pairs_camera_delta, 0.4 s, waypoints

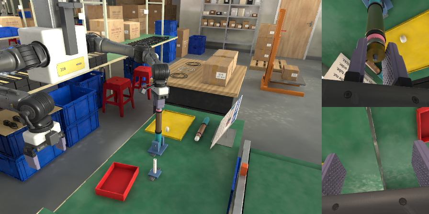R -366 155 718, -3 90 43, 39 -39 83, 94. L -9 -14 1128, -3 90 44, -42 -41 81, 25. Base. Camera 1496, 3 -90 -44

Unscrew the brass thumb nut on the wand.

R: position x=+0 y=+0 z=+0 | L: position x=+0 y=+0 z=+0 rotation rx=+1.5 ry=-49.3 rz=-24.0 grip=-10 | base forward=+0 left=+0 turn_left=+0.0
